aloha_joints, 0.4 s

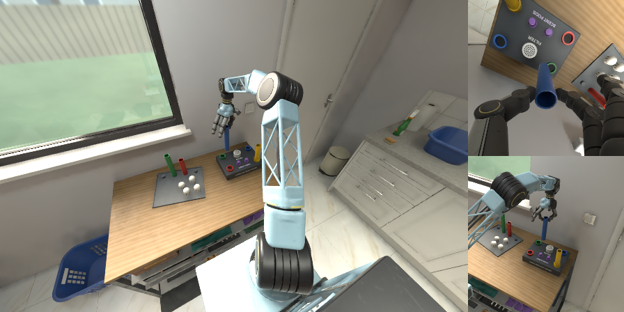R joints 32 48 34 68 -22 72 -116, 855 -181 336, -2 6 -100, -43 90 6, 28, tips 0 -27 175, 30 95 176, 0 24 177, -30 97 176. Torso joints 583. Base. Camera 14 167 938, 65 -31 -69, -43 -90 0
[0.551, 0.846, 0.586, 1.183, -0.390, 1.255, -2.017, 0.18, 0.000, -0.027, 0.175, 0.030, 0.095, 0.176, 0.000, 0.024, 0.177, -0.030, 0.097, 0.176, 0.583, 0.000, 0.000, 0.000]

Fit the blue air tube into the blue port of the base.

[0.623, 0.899, 0.567, 1.046, -0.396, 1.334, -2.151, 0.09, 0.000, 0.006, 0.159, 0.030, 0.095, 0.176, 0.000, -0.024, 0.151, -0.030, 0.097, 0.176, 0.583, 0.000, 0.000, 0.000]
